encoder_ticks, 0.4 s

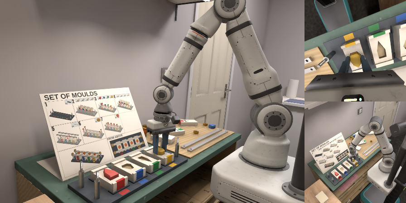R joints -28 21 133 0 26 -140, 394 175 936, 0 0 -100, 23 97 0, 33. Torso joints 545. Base. Camera -123 848 1286, 64 -75 -18, -75 -66 6
1734,2289,3556,2051,2349,460,33,545,0,0,2048

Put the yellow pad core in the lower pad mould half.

1735,2297,3557,2050,2340,460,29,545,0,0,2048
